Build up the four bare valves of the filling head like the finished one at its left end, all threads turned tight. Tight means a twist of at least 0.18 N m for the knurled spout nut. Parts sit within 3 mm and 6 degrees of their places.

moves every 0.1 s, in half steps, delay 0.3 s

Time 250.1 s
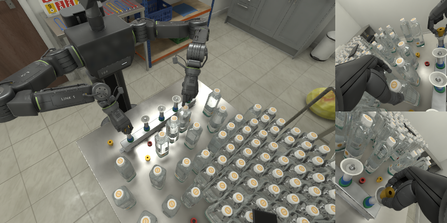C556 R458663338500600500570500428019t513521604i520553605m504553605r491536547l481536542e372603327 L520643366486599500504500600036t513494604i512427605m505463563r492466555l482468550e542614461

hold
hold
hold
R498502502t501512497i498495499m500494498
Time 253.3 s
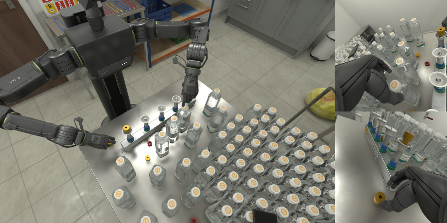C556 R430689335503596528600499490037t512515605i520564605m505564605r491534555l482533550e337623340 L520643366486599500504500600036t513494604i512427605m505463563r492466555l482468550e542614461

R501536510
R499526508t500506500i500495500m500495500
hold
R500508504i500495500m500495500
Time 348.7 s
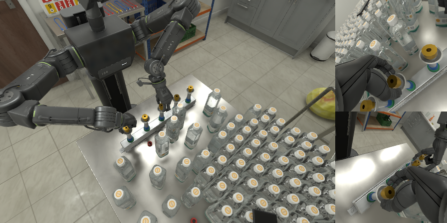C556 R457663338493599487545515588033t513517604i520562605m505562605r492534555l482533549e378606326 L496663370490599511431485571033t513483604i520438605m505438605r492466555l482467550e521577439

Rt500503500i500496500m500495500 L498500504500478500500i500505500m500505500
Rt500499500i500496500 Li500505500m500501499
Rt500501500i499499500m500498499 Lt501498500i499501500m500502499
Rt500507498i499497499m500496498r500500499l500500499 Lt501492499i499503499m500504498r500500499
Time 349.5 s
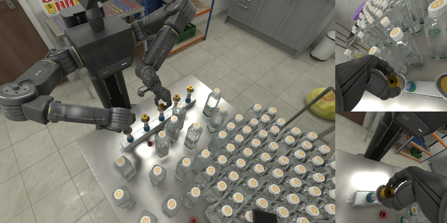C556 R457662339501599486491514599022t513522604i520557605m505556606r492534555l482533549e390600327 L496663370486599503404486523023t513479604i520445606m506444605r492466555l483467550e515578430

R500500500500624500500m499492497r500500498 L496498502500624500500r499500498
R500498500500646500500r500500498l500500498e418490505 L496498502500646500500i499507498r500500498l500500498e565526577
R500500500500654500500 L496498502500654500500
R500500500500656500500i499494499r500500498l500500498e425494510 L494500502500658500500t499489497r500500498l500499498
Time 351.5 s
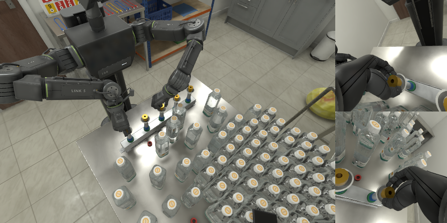C556 R457663338494599514543515411025t512520605i520558605m505557605r492534548l482534544e384587332 L496663370515599502598485511025t514481604i521444605m505444605r492466548l482465543e534604437

R500498502500348496500i500502500r499501504 L498496500496348502500t499501500i499496500
R500496502500352496500r500500504l501498503 L498496502496354502500r500501503
R500496502502358496500m501500500 L500496504498360500500r500500502l500499503e376364460
R498498502502362496500l501499502 L502498504500362500500m501500500e416424461
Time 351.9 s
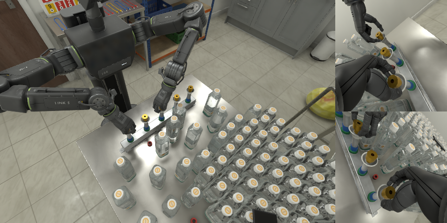C556 R457663339485599504595516473034t512516605i520563605m505563605r492533551l482534546e371595330 L496663370509599513556484581036t514485604i521437605m505437605r492466551l482467545e533592446

R498498504502362498500r500500502 L504498502498362500500r500500502l501500503e475492464
R500500506500356498500e567526484 L504498500498356500500e519542460
R502498506500352498500t500504500i500497500m500496500l500501501e583514489 L506498501496350498500t500496500i500503500m500504500e514546447
R500500506500348498500t500505500i500496500m500495500l500501501e596482500 L504498504498346498500i500505500m500505500
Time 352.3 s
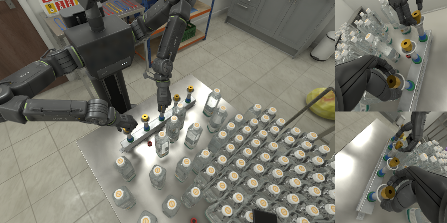C556 R457663338487599493586515549036t512515604i520563605m506564605r492533554l482532549e370603327 L495663371498599516482484597036t513485604i520436605m505436605r492466554l482466549e516570443

R498498504502360500500t500505500i500496500m500495500e595460510 L500498504498360498500t499496500m500505500
R496498502500402500500t500505500i500496500m500495500 L496498504500402498500t499496500i500505500m500505500
R496496502500448500500t500504500i500496500m500495500e541470511 Li500504500m500505500
Rt500504500i500496500m500499500 Lt500497500i500504500m500505500
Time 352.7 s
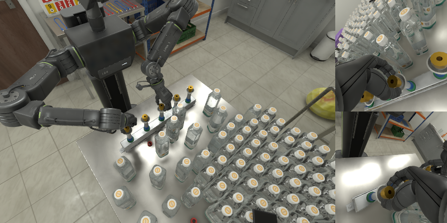C556 R457663339495599486533515593030t512518605i520561605m506561605r492534555l482533549e382606325 L496663370488599509422485561031t513482604i520439605m506439605r492466555l482467550e517575435

Rt500500499i500496500 Lt500496500i500505500m499500500
Rt500503499i499500500m500497499 Lt500499500i500501500m500502499
R498500502500502500500t500508498i499498499m500494498r500500499l500500499 Lt501495499i500502499m500504498r500500499
R500500502500534500500t501512498i499496499m499493498r500500497l500500498 L498498502500534500500t501491498i499504499m500507498r500500497l500500498
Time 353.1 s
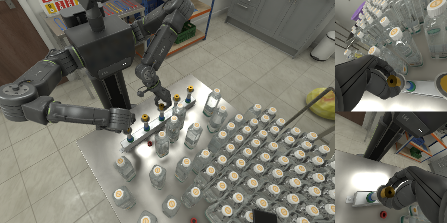C556 R457663339501599486491514599023t513521605i520557605m506557606r492534555l482533550e390600327 L496663370487599504404486524023t512479604i520444605m506443606r492466555l482467550e512575429

R502500502500582500500t501510498l501500498 L498498500500582500500t501492498
R502500502498624500500l501500498 L498498500500624500500t501491498i499505499e557516563
R502498502500646500500t501510498i499495499r500500498l501500498 L496498500500646502500t500491498r500500498l501500498e577538576
R502498500500652500500t501511497m500494498r500500498e421484511 L496500500498654500500t500490498i500506499m500507498r500500498
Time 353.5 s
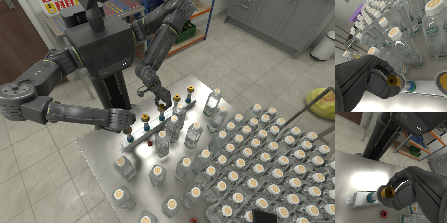C556 R457663339501599486494514599022t513522604i520557605m506556606r492534554l482533549e390600327 L496663370487599504405486526022t513478604i520444605m506443605r492466554l482467549e513575429

R502498500502654498500t501513496i499494498m500493497r500500498l500500498e427492510 L496500500498656502500t500488497i499506498r500500498l500500498e578566574
R500500500502656498500r500500498l500500498e437500509 L496500502498656500500m500508497r500500498l500500498
R500500500502656498500r500500498e456500508 L496498502498654500500i499506498r500500498
R500498500502656498500r500500498l500501498e481492508 L496498502498654500500r500500498l500500498
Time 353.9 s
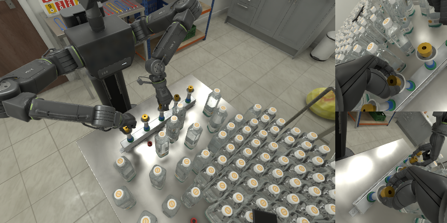C556 R457663338489599489570516570021t512523604i520556605m505556605r492533551l483533546e378598328 L496663370494599514457485589021t513478604i520445605m505444606r492467551l483467547e523580440

R500498500500656498500r500501498e506494501 L498498502498656502500r499499498
R500498498500656498500 L498498502498656502500
R500498498498656498500 L498498502498658504500
R498498498498658498500e587454509 L496498504498658502500e497562434
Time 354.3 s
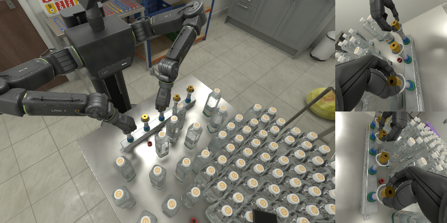C556 R457663339484599502598516492020t512523604i520556605m505556605r492533549l482533544e369597329 L496663370507599514539484591021t513478604i520445605m505444605r492467549l482467544e533591448

R498500498498656500500t502511497i499495499m500493498l500501500e608432523 L496498504498656504500t498488497i499505499m500505499r500499499l500499499e477530422
R498498498498620500500t501505499i500498499m500497499 L496498504498622502500t499495499i500502500m500502500e472502430
Rt501500500i500501500m500501500l500499500 L498498502500570502500t500501500i500499500m500499500r500501500l500500501
R498498500498494502500t501499500i500502500l500499500e504490506 L498498500500494500500t500501500r500501501l500501501
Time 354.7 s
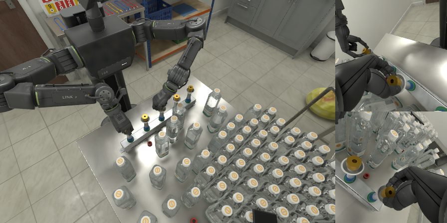C556 R457663339492599513558515420020t511523604i520556605m505556605r492534548l482534543e376594330 L496663370514599504595485528021t514478605i520445605m505445605r491466548l482467544e536606443

R498498502498426502500t501499500i500503500m500502500e457512494 L498500498502426498500t500502500i500498500m500498500
R500500504498378502500t501499500i500503500m500502500e420546481 L500498498502378498500t499502500i500498500m500498500
R500498504498356500500t500497500i500504500m500504500 L500498500500356498500t499504500i500496500m500496500
R498500502500348498500t500495500i500504501m500505500r500499502l500500503 L500498500500348500500t499505500i500494500m500494500r500500502l501500501e489418555
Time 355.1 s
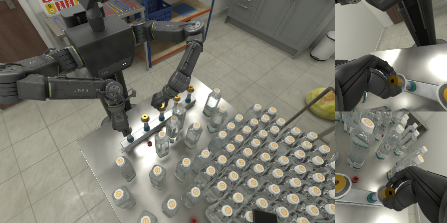C556 R457663338496599514529515405024t511520604i520557605m505557605r492534548l482534543e386587333 L496663370513599499599486496024t515480605i520444605m505444605r492466548l482467544e533606436

R498498502500346498500t501495500i500504501r500499505 L498498500498346500500r500499504l501501502
R498498502500350498500t501497500l500501504 L498496500498350502500t499502500r500500504l501500504e430362508
R500496502500356496500m501501500l501499503 L498496500496358502500r500501503
R500496502500360496500r500501503l501499503 L500496502498362502500r500501503l500500502e403382468
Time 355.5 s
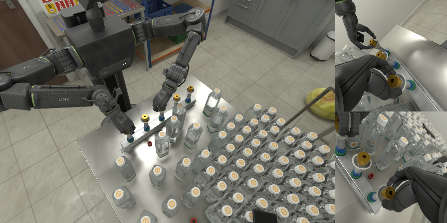C556 R457663339486599508587516453032t511517604i520562605m505562605r492534549l482533545e373594330 L496663370512599510572484567033t514484605i520438605m505439606r492466549l482467545e535597445

R500498502502362496500 L502498504498362502500r500500502l500500502e443444469
R500498502502360498500r500500502 L502498502498360500500e493508466
R500500504502354498500l500500501e567528484 L506498500498354498500r500499501e521548458
R500500506500348498500t501504500i500495500m500496500e583514489 L506498500496348498500t500495500i500504500m500505500l500500501
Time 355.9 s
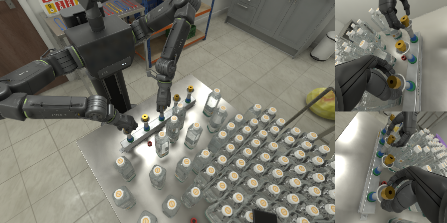C556 R457663339485599495594516530036t512515604i520563606m505563605r492534554l482533549e369601328 L495663370501599515502485599037t513485605i520437605m505437606r492467554l482467548e522575445

R499500506500346498500t501505500i500494500m500495500e596484500 L504498504498346498500t500494500i500505500m500506500r500500501
R497498506500360500500i500494500m500495500e597458510 L499498506498360498500t500494500i500505500m500506500
R496496504500404500500t500504500i500494500m500495500 L496498504500402498500t500495500i500505500m500506500
R498496502500448500500t500503500i500494500m500495500 Lt500495500i500505500m500506500
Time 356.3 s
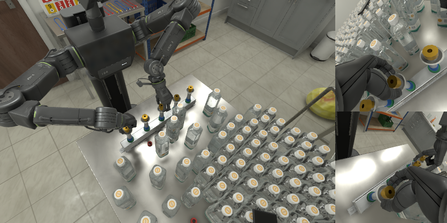C556 R457663338494599487542515589032t512517604i520561606m506562605r492533555l482533550e378606326 L496663370489599510430485569032t513483605i520438605m505439606r492466555l482467550e521578439

Rt500504500i500498499m500495500e518488504 Lt500499500i500506500m500501500
Rt500499500m500497500 Li500506500m500501499
Rt500504499i499494499m500498499 Lt501494498i499502499m500505498
Rt500509498i499492499m499496498r499500498l500500498 Lt501488497i499504498m499508497r500500498l500500498
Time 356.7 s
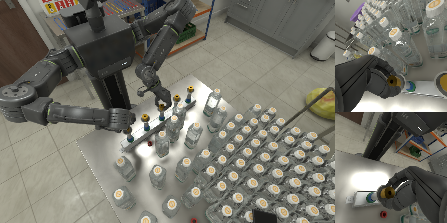C556 R457663339501599486491514599023t513520604i520556606m506556606r492533555l482533550e390601327 L496663370487599503404486525023t513479605i520444606m506443607r492466556l482467550e515577430

R498498502500502500500t500511497i499491498m499495497 Lt501484496i498506498m499510497l501500498
R500500500500536500500t501512497i499491497m500494497r500500497l501500498 L498498502500534500500i499507498r500500497e509498517
R502500500498582500500i498491497l501500498 L498498502500582500500t501486496l501499498
R502498500498624500500m500494498r500500498 L498498502500624500500t501487497r500500498e554514566
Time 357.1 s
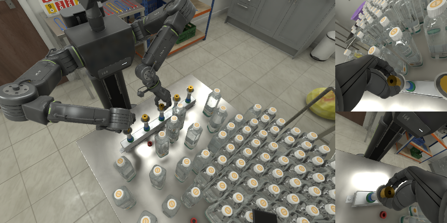C556 R457663339501599486490514599021t513521604i520556606m505555605r492533554l482533549e390600327 L496663370486599503404486524021t513478604i520445605m505443606r492466555l482467549e514577429

R502498500500646500500r500500498l500500498 L498498502500646500500t500490498i499504499m500507498r500500498l500500498
R502498500500654500500r500500498l500500498e416486509 L496500502500654500500t499489497i499505498m500508497r500500498l500500498
R500498498502656498500e423494510 L496500502498656502500t498487496i499506498r500500498e577566576
R500498498502658498500i499490497r500500498l500500498e435500509 L496500502498656502500t498486496i499507498m500509497r500500498l500500498
